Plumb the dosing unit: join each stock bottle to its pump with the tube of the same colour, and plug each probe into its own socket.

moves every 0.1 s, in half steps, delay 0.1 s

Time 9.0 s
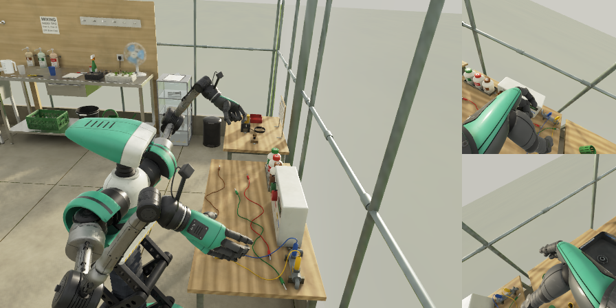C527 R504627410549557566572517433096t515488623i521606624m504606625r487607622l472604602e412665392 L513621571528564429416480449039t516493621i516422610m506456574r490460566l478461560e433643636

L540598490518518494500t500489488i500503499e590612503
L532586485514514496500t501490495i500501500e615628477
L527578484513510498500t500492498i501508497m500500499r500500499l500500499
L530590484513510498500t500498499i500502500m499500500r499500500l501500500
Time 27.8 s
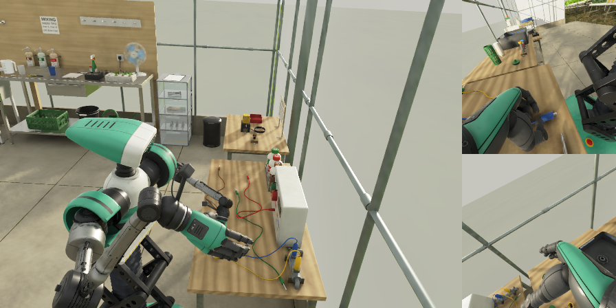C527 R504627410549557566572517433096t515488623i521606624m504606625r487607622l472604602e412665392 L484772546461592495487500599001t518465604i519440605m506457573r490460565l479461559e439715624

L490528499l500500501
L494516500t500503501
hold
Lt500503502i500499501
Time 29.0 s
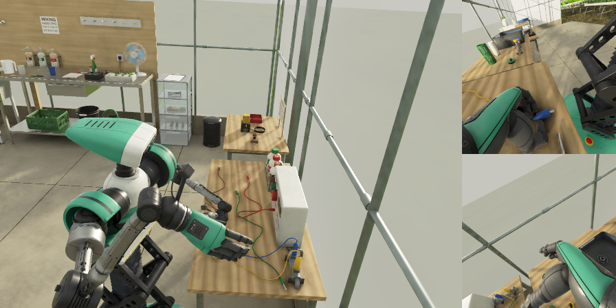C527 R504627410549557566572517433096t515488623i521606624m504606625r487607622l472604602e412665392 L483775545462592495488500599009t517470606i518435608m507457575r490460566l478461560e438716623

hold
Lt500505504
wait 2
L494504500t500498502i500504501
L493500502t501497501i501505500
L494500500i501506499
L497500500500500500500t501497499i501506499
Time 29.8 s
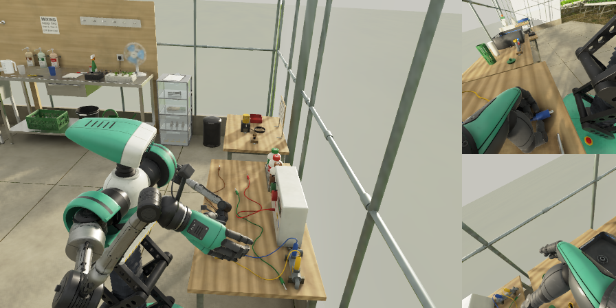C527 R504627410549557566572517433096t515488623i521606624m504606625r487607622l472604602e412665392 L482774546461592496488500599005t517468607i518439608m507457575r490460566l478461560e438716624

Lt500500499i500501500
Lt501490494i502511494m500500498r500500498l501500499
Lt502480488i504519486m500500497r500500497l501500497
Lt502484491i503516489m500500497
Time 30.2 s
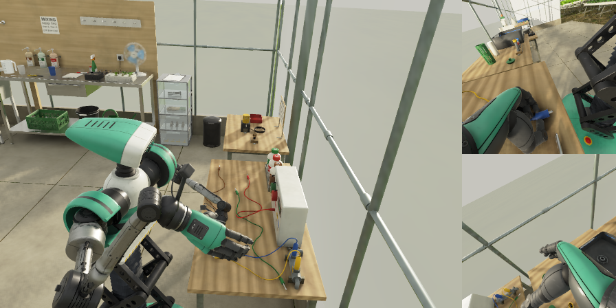C527 R504627410549557566572517433096t515488623i521606624m504606625r487607622l472604602e412665392 L482774545461592496489500599003t518467606i518441608m507457574r490460566l479461559e438716624

L500500500t502486493i503514492m500500497r500500497l501500497
Lm500500497r500500497l501500498
L502486501m500500497l500500498
L509468502499494502500m500500497r500500497l500500498
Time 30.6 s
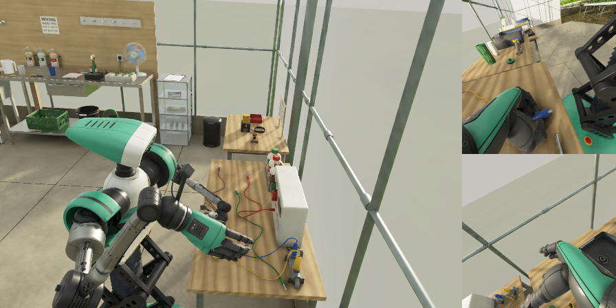C527 R504627410549557566572517433096t515488623i521606624m504606625r487607622l472604602e412665392 L482774545461592496488500599001t518465605i518442607m507457570r490460562l479461556e438715624

L526456507499484504500
L546458514498472509500m500500497r500499497l500499498
L570466520497454513500
L587476525497440516500m500500497r500499498l500499498
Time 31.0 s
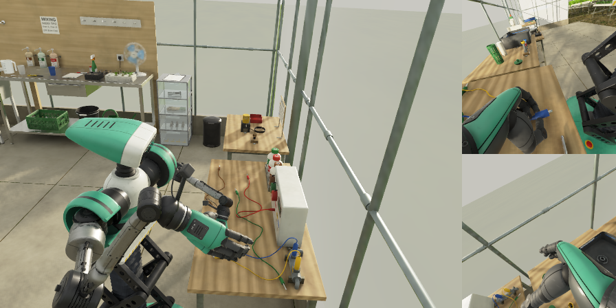C527 R504627410549557566572517433096t515488623i521606624m504606625r487607622l472604602e412665392 L487767547460591491479500598001t518465605i518442607m507457567r490460559l479460554e438713625

L593484527497430519500
L593488527496426520500t501485492i503516491m500499498r500499498
L584492525496424520500t502482489i504519488l500499499
L577492524497424519500t503479487i505521486m500499499r499499499
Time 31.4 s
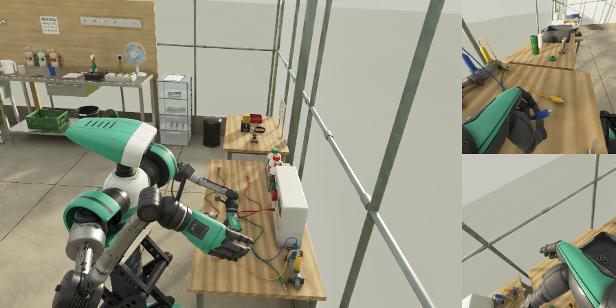C527 R504627410549557566572517433096t515488623i521606624m504606625r487607622l472604602e412665392 L506763552458584467433496574001t518465605i519442607m507456564r490459557l478459552e438714625

L567494521497424519500t503476484i505524483r499498499
L561494521496424520500t504473481i506525480e486506498
L555496519496424520500t505471478i507527477e485508495
L552494516496424520500e490510494
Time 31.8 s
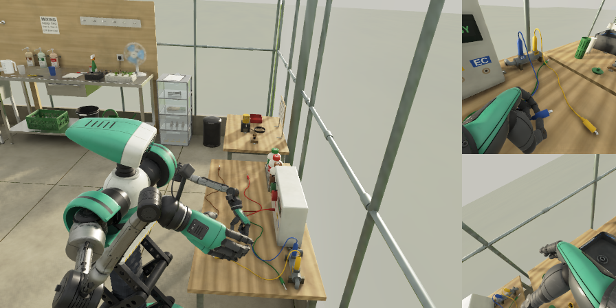C527 R504627410549557566572517433096t515488623i521606624m504606625r487607622l472604602e412665392 L520762555470578445406485531001t518465605i518442607m507455563r490457556l478458551e435715625

L548494515497424521500e492514491
L545494512497422521500i507528477
L543494511496422520500
L543494511496422520500
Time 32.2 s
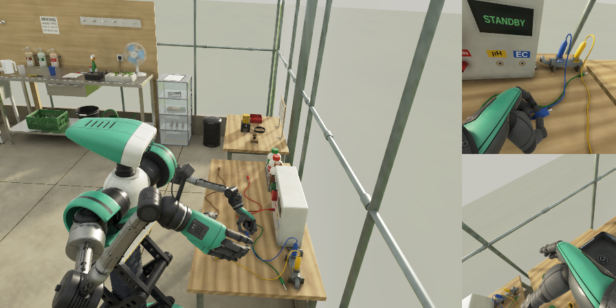C527 R504627410549557566572517433096t515488623i521606624m504606625r487607622l472604602e412665392 L531761558491574434406471480000t519464605i518442607m507455563r490457556l478458551e435719621

L541496511496424520500
L541494511497424521500
L538496509497422521500
L539494507497422521500
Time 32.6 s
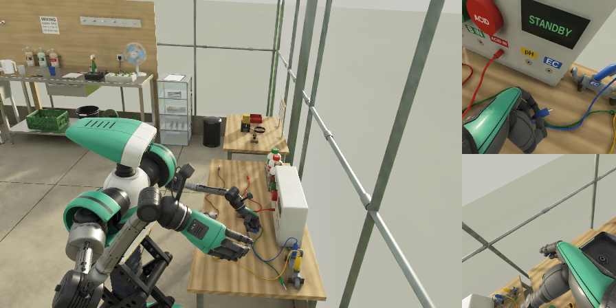C527 R504627410549557566572517433096t515488623i521606624m504606625r487607622l472604602e412665392 L539760560513573433429460442000t519464605i518442607m507455563r490457556l478458551e437725614

L537496506496424520500
L539496507496430520500
L536496504498440517500t503474481i507528478
L536496502500454513500
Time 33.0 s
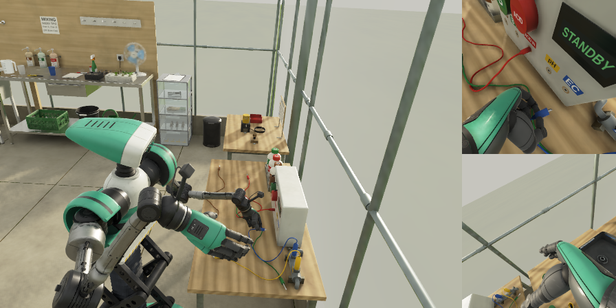C527 R504627410549557566572517433096t515488623i521606624m504606625r487607622l472604602e412665392 L547759562536575444472451417000t519464605i518441607m507455563r490457556l478458551e447731601

L528498501499470507500m500499499
L521500500499484504500t502477484i506525481m500499498r500499499l500499499
L513500500500494503500t501481488i505522485m500499498r500499498l500499498
L507498501t501485491i504518488m500499498
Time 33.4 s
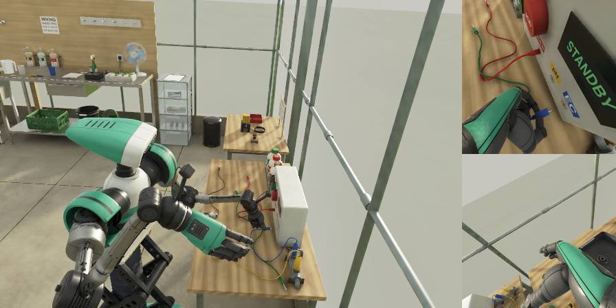C527 R504627410549557566572517433096t515488623i521606624m504606625r487607622l472604602e412665392 L554759563543577453496450413001t518464605i518442607m507455562r490457556l478458551e455732593

Lt500488493i503515491m500500499
Lt501487493m500500501r500500501l500500501
L500500500
hold
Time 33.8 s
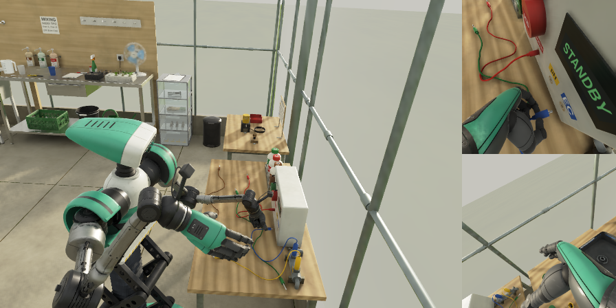C527 R504627410549557566572517433096t515488623i521606624m504606625r487607622l472604602e412665392 L554759563543578454497450413002t517465606i519442607m507454561r490456554l477457550e456731592

hold
L503500500
L508500499
L516500500
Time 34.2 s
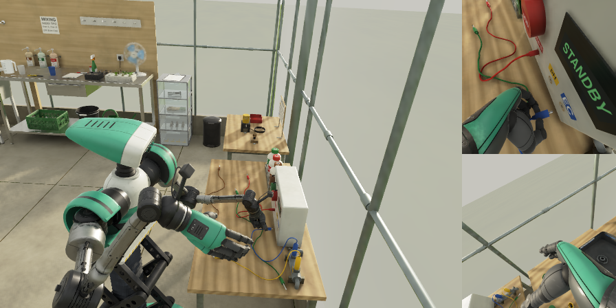C527 R504627410549557566572517433096t515488623i521606624m504606625r487607622l472604602e412665392 L555759563543578454496450413002t517465606i519442607m507454562r490456555l477457550e456731592

L520502501
L517502502
L513500500
hold
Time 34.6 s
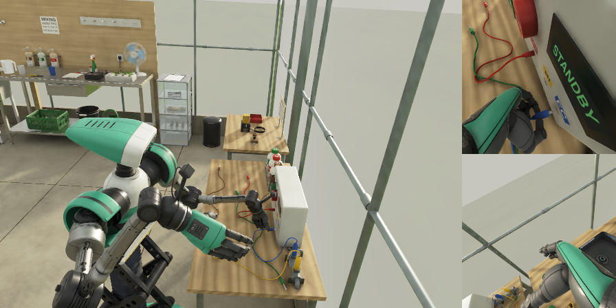C527 R504627410549557566572517433096t515488623i521606624m504606625r487607622l472604602e412665392 L559759563543578454496450413002t517465606i519442607m507454562r490456555l477457550e459730591

hold
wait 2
L502500501
L504498501
L507498504
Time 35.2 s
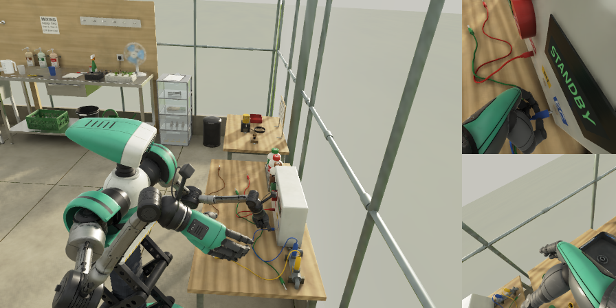C527 R504627410549557566572517433096t515488623i521606624m504606625r487607622l472604602e412665392 L559759563543578454496450413002t517465606i519442607m507454562r490456555l477457550e460730590

L510498504
L511498502e510492504
L513498500
L511498499
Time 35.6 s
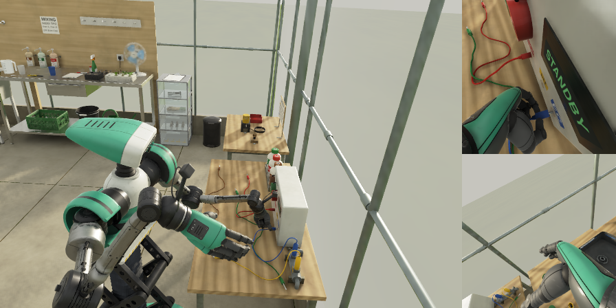C527 R504627410549557566572517433096t515488623i521606624m504606625r487607622l472604602e412665392 L561759563543578454496450413002t517465606i519442607m507454562r490456555l477457550e461729590

L510500498t504483491i503518489m500501501l501501501
L500500500t505479487i504521485
Lt506477485i505523483
Li505522484
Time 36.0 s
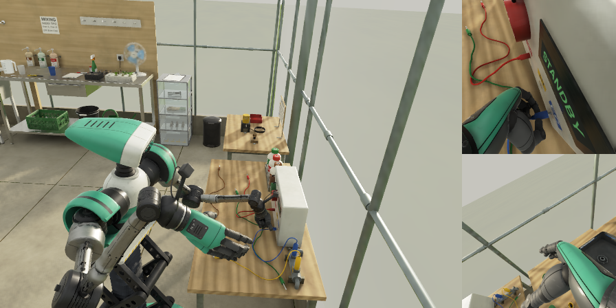C527 R503627410549557566572517433096t515488623i521606624m504606625r487607622l472604602e412665392 L561759564543578454496450413002t516465606i519442607m507455562r490456555l478458551e461729591

L501500498
hold
hold
L505496497t505476484i505523483
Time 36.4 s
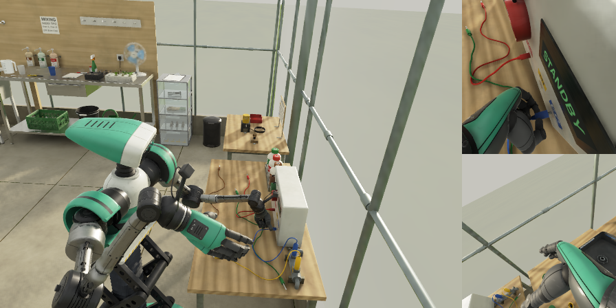C527 R504627410549557566572517433096t515488623i521606624m504606625r487607622l472604602e412665392 L561759563543578454496450413001t516465606i519443607m507455563r490456555l478458551e461729591

L507492495498498499500
L511490494t506475483i506524482
L512488492500498497500t506477484i505523483
L512488492t506478485i505522484
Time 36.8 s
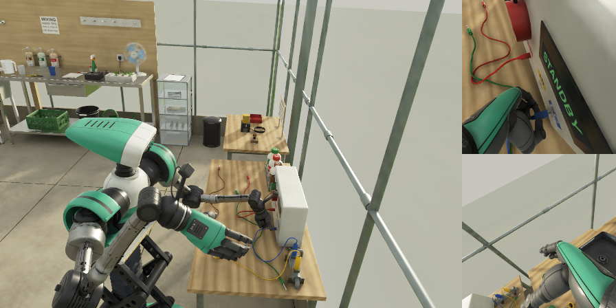C527 R504627410549557566572517433096t515488623i521606624m504606625r487607622l472604602e412665392 L562758563544577454497450413001t517465605i518442607m507455563r490456555l478458551e462729590

Lt505478487i505522485
L511494496500502497500t504479487i505521485
hold
hold
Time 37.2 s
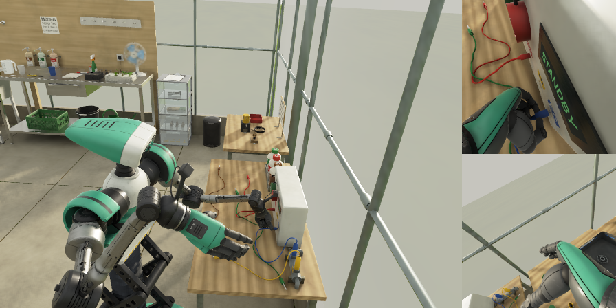C527 R503627410549557566572517433096t515488623i521606624m504606625r487607622l472604602e412665392 L562758563544577454497450413001t518465605i518442608m507455563r490456555l478458551e462729590

L511494496t504480488i505521485
L514492496
Li505521486
L515492495t504481489
Lt503480488
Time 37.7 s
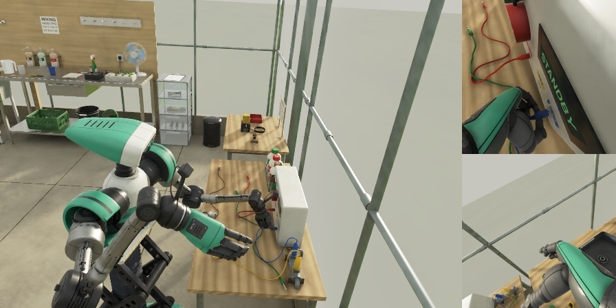C527 R503627410549557566572517433096t515488623i521606624m504606625r487607622l472604602e412665392 L562758563544577454497450413001t517465605i518442608m507455563r490456555l478458551e462728590

L514494496
hold
hold
hold
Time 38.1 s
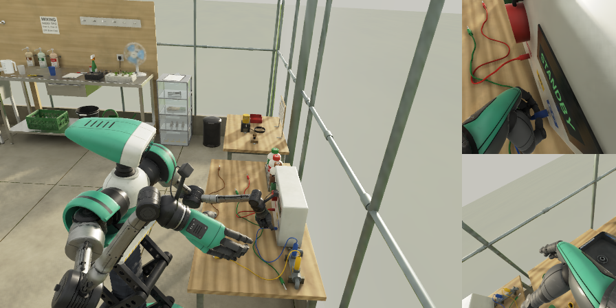C527 R503627410549557566572517433096t515488623i521606624m504606625r487607622l472604602e412665392 L562758563544577454497450413001t517464605i518442608m507455563r490456555l478458551e463728589

L517494496t504478486i505523483
L521494494t505477484i506524481
L524494494t505476484i506525481
L522496493
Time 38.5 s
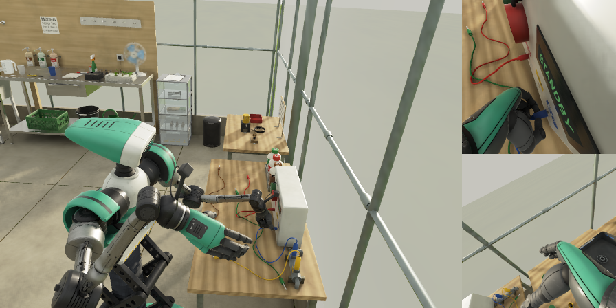C527 R503627410549556566572516433096t515488623i521606624m504606625r487607622l472604602e412665392 L563758563544577454497450413001t516464605i518442608m507455563r490456555l478458551e463728589

hold
hold
hold
hold
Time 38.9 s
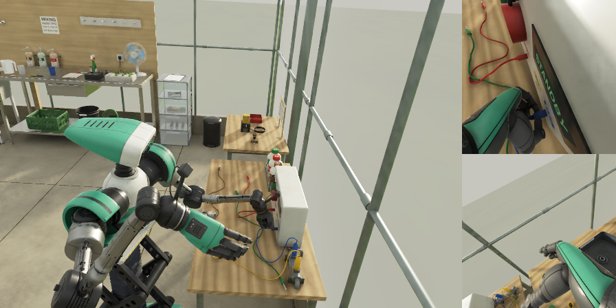C527 R503627410549556566572516433096t515488623i521606624m504606625r487607622l472604602e412665392 L564758562544577454497450413001t515464604i518441608m507455563r490456555l478458551e464728589

L511494496
L504494498
L500496500
L494496500
hold
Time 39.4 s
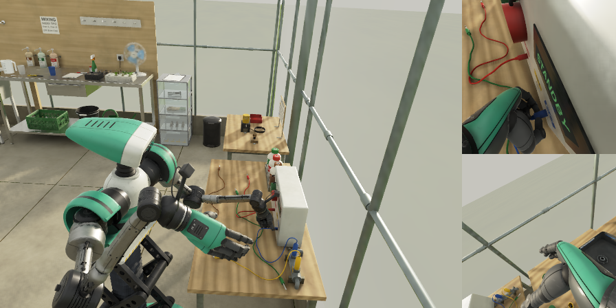C527 R504627410549557566572517433096t515488623i521606624m504606625r487607622l472604602e412665392 L563758562545577454497450413001t517464605i518442608m507455563r490456555l478458551e463729589

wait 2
Lt503481489i504520487
L497494500t501493497i502508497
L496494502t500501500i499500500
L496494502i499499499
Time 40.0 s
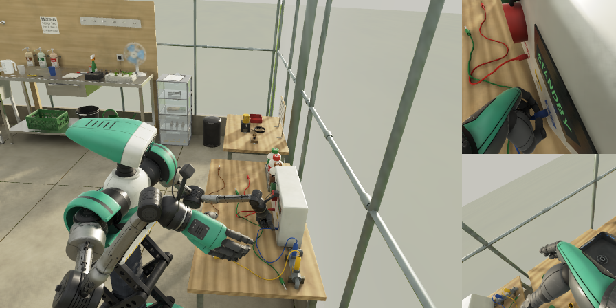C527 R504627410549557566572517433096t515488623i521606624m504606625r487607622l472604602e412665392 L563758563544577454496450413002t517465606i519441609m507455563r490456555l478458551e462729590

L496494502t500502499i499499499
L495492503t500503500i500499499
L488484508500504500500t500506500i500496499m500501502r500501501l500501501
L480476511500510497500t500506501i499493499m500501506r500503503l500500503
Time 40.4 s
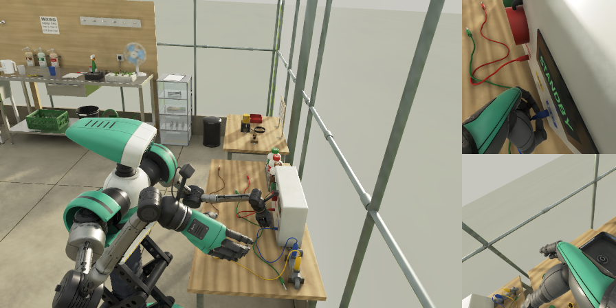C527 R504627410549557566572517433096t515488623i521606624m504606625r487607622l472604602e412665392 L562756563544577454496450413006t517468605i518438609m507455563r490456555l478458551e462729591

L468474509501522493500i499495499m500502507r500503507l500501504
L461478503501536490500m500501507r500501504l501503504
L456488493502556486500m500500506r500500503l501502505e444498562
L453498484503572481500r500500502e438494568
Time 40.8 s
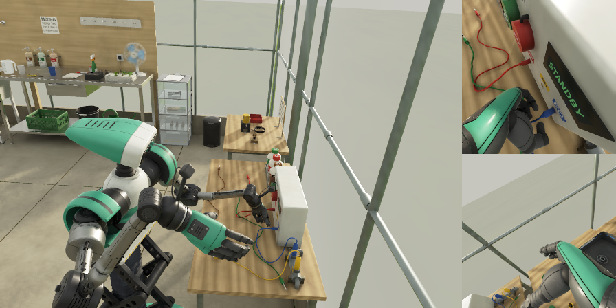C527 R504627410549557566572517433096t515488623i521606624m504606625r487607622l472604602e412665392 L557752564541575448482451415013t517473606i517432607m507457570r490459561l478460555e456729596

L450506475503580479500e437488567
L451508471501584477500r500500502l501500502
L451508468501586477500r500500502
L454510468501586477500r500500502
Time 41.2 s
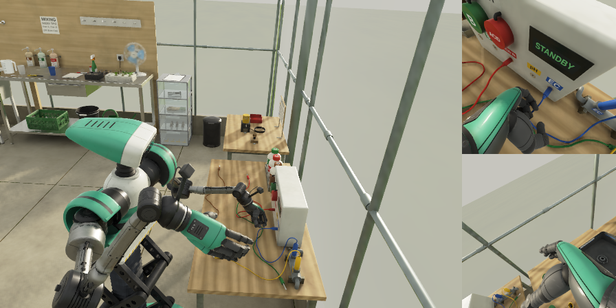C527 R504627410549557566572517433096t515488623i521606624m504606625r487607622l472604602e412665392 L546753559519572433436458436013t517473606i517432607m507457574r490459563l479461559e445727609

L452510467501584477500r500500502
L454510468502584476500
L452510467502586476500
L453508465501586477500m500500501
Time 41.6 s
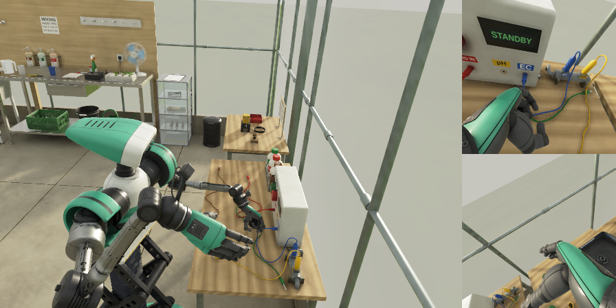C527 R504627410549557566572517433096t515488623i521606624m504606625r487607622l472604602e412665392 L534755552486573433404473491014t517473606i517432607m507457574r490459566l479461560e441721618

L452508464501586477500
L450508463501586477500
L449510461501586477500
L449508461501586477500
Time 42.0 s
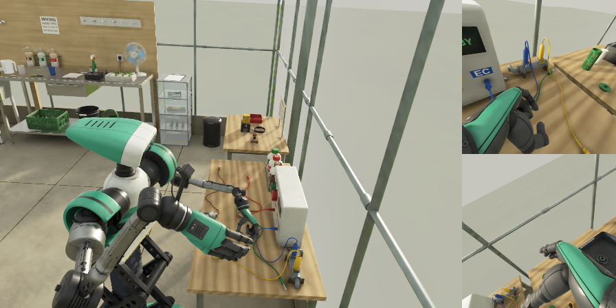C527 R504627410549557566572517433096t515488623i521606624m504606625r487607622l472604602e412665392 L524757545462577449413488547013t517473606i517432607m507457574r490459566l479461560e446720617

L449508461501586477500
L449508461502584476500
L446508461502584476500
L446510461502584476500
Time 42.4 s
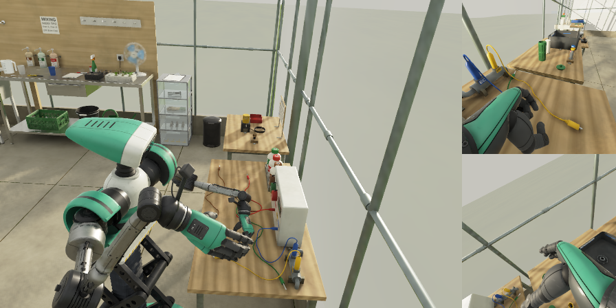C527 R504627410549557566572517433096t515488623i521606624m504606625r487607622l472604602e412665392 L514758539452583472446497584013t517473606i517432607m507457574r490459566l479461560e453720613

L446512464501578480500
L452514469502566483500
L463516479500548487500
L472516486501532490500
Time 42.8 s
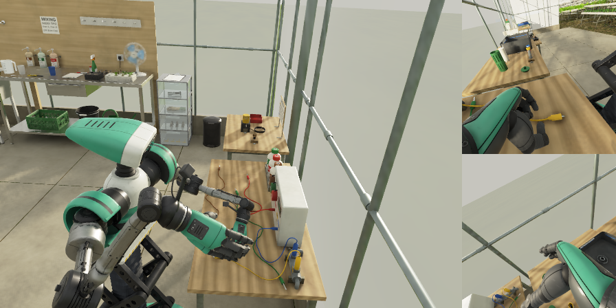C527 R504627410549557566572517433096t515488623i521606624m504606625r487607622l472604602e412665392 L503761532458591500501501600013t517473606i517432607m507457574r490459566l479461560e460721605

L484514494501516496500
L491508498501506498500
hold
hold
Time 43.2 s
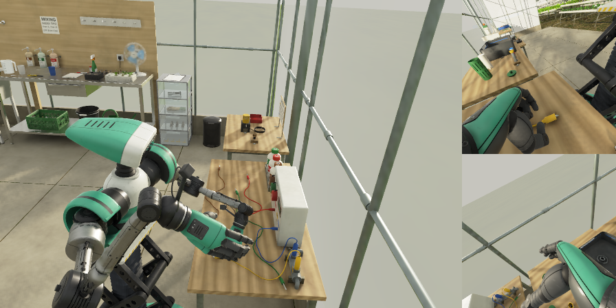C527 R504627410549557566572517433096t515488623i521606624m504606625r487607622l472604602e412665392 L500764531461592505512500599013t517473606i517432607m507457574r490459566l479461560e460722604

hold
L500504500t500498500i500502500
L497512500t501494498i501506498m500500499r500500499l500500499
L491526498500502500500t500498500i500502500m499500500r500501500l500500499
L487538497t501494498i501506498m500500499r500500499
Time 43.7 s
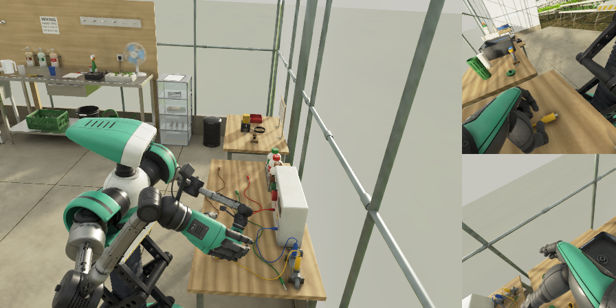C527 R504627410549557566572517433096t515488623i521606624m504606625r487607622l472604602e412665392 L500766531461592505512500599008t517469605i518436606m506457574r490460565l479461559e460723604

L486544498t501487495i502512495m500500497r500500497l500500498
L486542498t500502501i500499501m500500501r500500501l500500501
L490532499m500500501
L493522499498502499500t499510504i498491504r500500502
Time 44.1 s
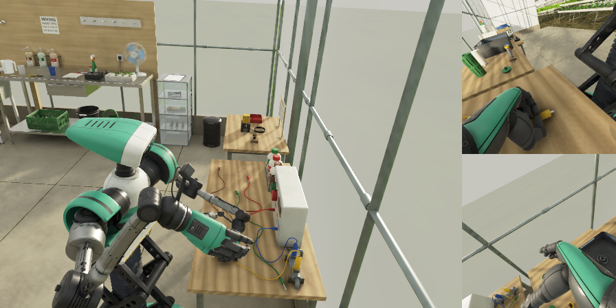C527 R504627410549557566572517433096t515488623i521606624m504606625r487607622l472604602e412665392 L498773530462592505513500599000t518463602i519441605m506457573r490460565l479461559e458724604

Lt500506503
L497504500500500500500
hold
L499506502t500503502i500498501
hold
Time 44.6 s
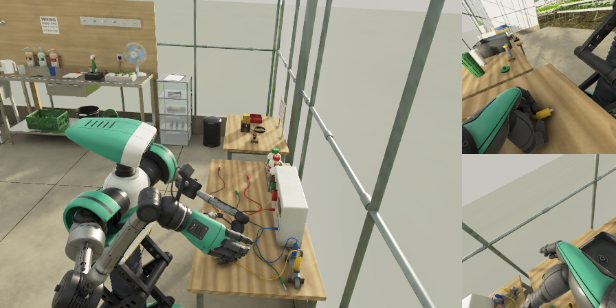C527 R504627410549557566572517433096t515488623i521606624m504606625r487607622l472604602e412665392 L497775530462592505513500599009t518470605i518436607m506457574r490460566l479461560e457725604

Lt500504503
L497504500i499498502
L496502502t499504503i499498502
Lt499504503
L495506503
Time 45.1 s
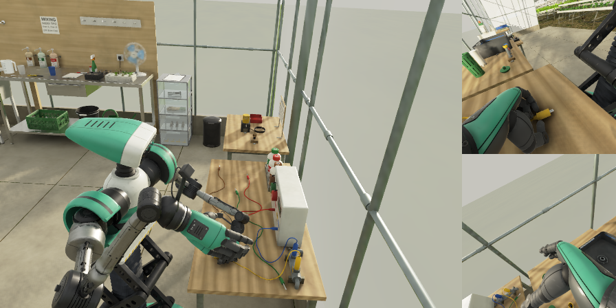C527 R504627410549557566572517433096t515488623i521606624m504606625r487607622l472604602e412665392 L497775530462592505513500599010t517471606i517435608m506457574r490460566l479461560e457725604

hold
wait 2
L497502503t501497501i501505500
L497498503t501496500
Li501506500
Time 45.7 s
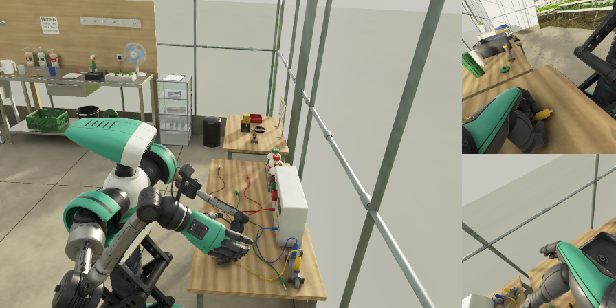C527 R504627410549557566572517433096t515488623i521606624m504606625r487607622l472604602e412665392 L496774530462592505513500599008t517470607i518436608m506457574r490460566l479461560e457724604

Lt500497500i500506500
Li501506500
Lt500497497i501506496l500500499
Lt502484490i504516488m500500497r500500498l500500498
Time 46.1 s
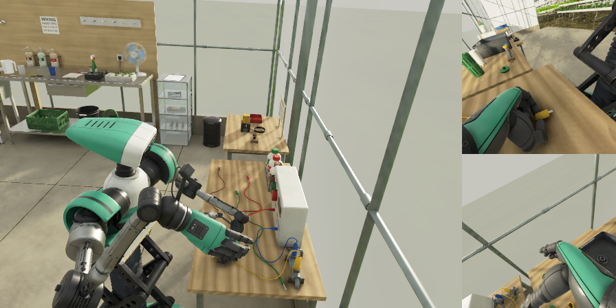C527 R504627410549557566572517433096t515488623i521606624m504606625r487607622l472604602e412665392 L496774530461592505513500599004t517468607i518442609m506457574r490460566l479461560e457724604

Lt504473480i506524478r500500497l501500497
Lt505471479i507525478m500500497r500500497
L500496500t505470478i507527478m500500497r500500497l501499497
L502484501500498500500t505471479m500500497r500500497
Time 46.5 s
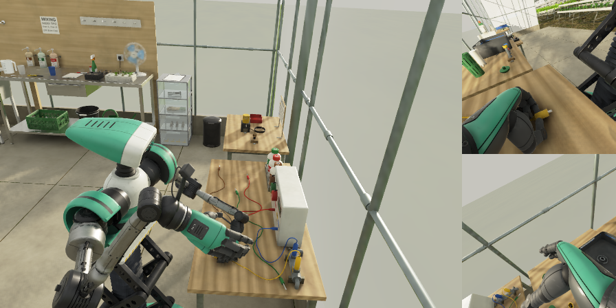C527 R504627410549557566572517433096t515488623i521606624m504606625r487607622l472604602e412665392 L496774531461592505513500599001t518465605i519443606m507457571r490460563l479461557e457724604

L506468505499494502500t504471479m500500497r500500497l500500498
L518460518499484504500m500500497r500500497l500500498
L535458533499472510500
L555468550500454513500m500500497r500499497l500499498
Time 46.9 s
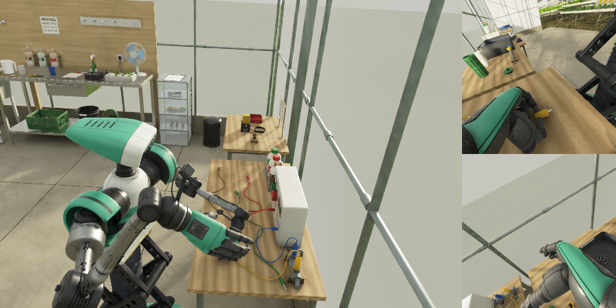C527 R504627410549557566572517433096t515488623i521606624m504606625r487607622l472604602e412665392 L498768533460591502506501600000t518464605i518442607m507457567r490460559l479460554e457722607

L567476560498440517500
L573486566499430520500
L571490564499426520500i507529476m500499498r499499499l500499498
L566492562499426520500
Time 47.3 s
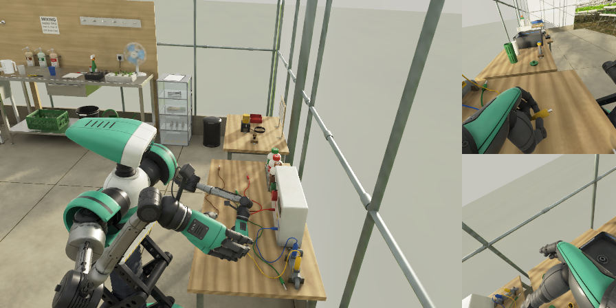C527 R504627410549557566572517433096t515488623i521606624m504606625r487607622l472604602e412665392 L511764544452586482465500594000t518464605i518442607m507457564r490459557l478459552e453719613

L558492558499426520500
L552494553500426521500m500499499r500498499
L549494547500424521500
L544494544499424520500
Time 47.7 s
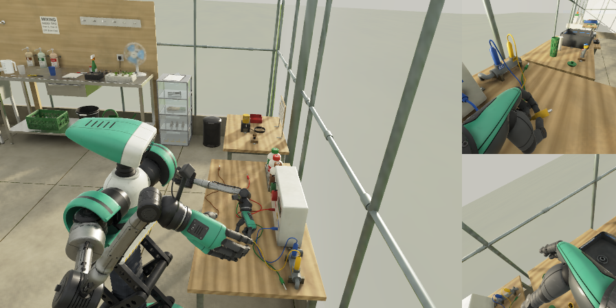C527 R504627410549557566572517433096t515488623i521606624m504606625r487607622l472604602e412665392 L523762554456579458424491564001t518464605i519442607m507455563r490457556l478459551e447718619

L541494541499424520500
L537496540499426520500
L534494537499426520500
L532494533499424520500e474496512
